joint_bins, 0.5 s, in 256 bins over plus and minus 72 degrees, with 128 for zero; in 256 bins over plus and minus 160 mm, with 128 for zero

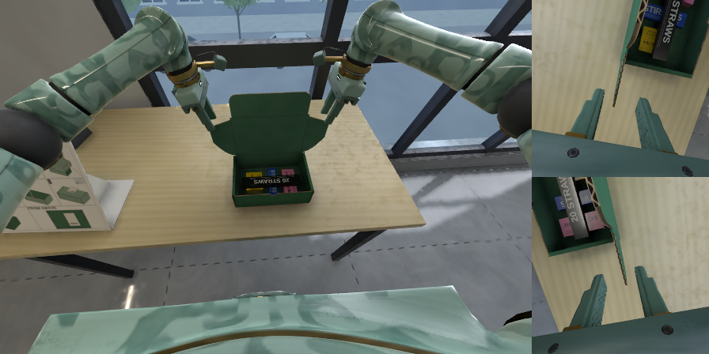R joints 95 35 -86 72 128 -102 -23, 586 -211 1017, 1 20 -98, 100 1 1, 35. L joints 85 24 -69 72 119 -114 -7, 581 126 1017, 2 -20 -98, -100 0 -2, 38. Torso joints 340. Base. Camera 137 -4 1365, 57 -3 -82, -6 -100 0

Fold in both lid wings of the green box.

122 129 128 133 118 137 127 81 121 128 128 132 118 136 125 89 128 128 128 128
